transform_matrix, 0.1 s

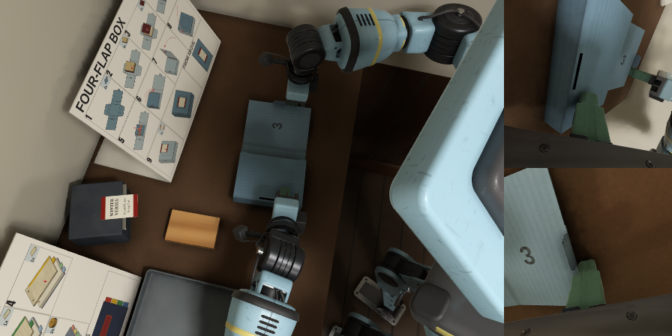R 575 -200 15, -2 5 -100, 46 -89 -6, 0. L 458 19 44, 37 -73 -58, 27 -51 82, 0. Base. Camera 361 326 943, 20 -32 -93, -82 -58 3
right matrix: 0.889 0.458 -0.025 0.575 0.458 -0.887 0.052 -0.200 0.002 -0.058 -0.998 0.015; gripper: 0.000
left matrix: 0.892 0.266 0.365 0.458 0.452 -0.510 -0.732 0.019 -0.008 0.818 -0.575 0.044; gripper: 0.000
base: 0.000 0.000 0.000

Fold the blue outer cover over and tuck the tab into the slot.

right matrix: 0.889 0.451 -0.081 0.572 0.458 -0.875 0.157 -0.192 0.000 -0.176 -0.984 0.042
left matrix: 0.891 0.277 0.359 0.458 0.453 -0.522 -0.723 0.019 -0.013 0.807 -0.591 0.036
